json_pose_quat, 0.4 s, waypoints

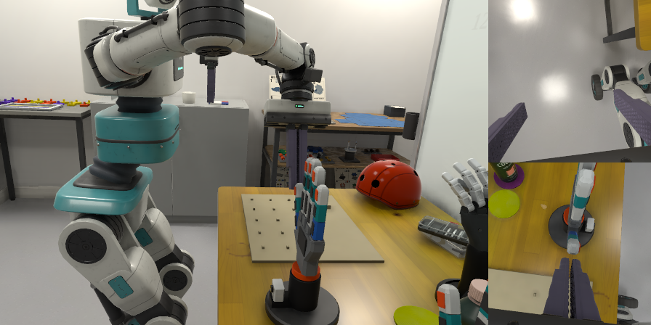R 416 -332 195, 0 -41 -91, -100 -1 0, 4. L 220 380 275, 0 0 -100, 0 -100 0, 128. Base. Camera 265 -973 432, 7 95 -29, 100 -5 5
{"right": {"position": [0.416, -0.332, 0.195], "rotation": [0.149, 0.694, -0.688, 0.149], "gripper": 0.004}, "left": {"position": [0.220, 0.380, 0.275], "rotation": [0.000, 1.000, 0.000, 0.000], "gripper": 0.128}, "base": [0.000, 0.000, 0.000]}

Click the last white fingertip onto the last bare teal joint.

{"right": {"position": [0.411, -0.304, 0.227], "rotation": [0.104, 0.702, -0.696, 0.105], "gripper": 0.044}}
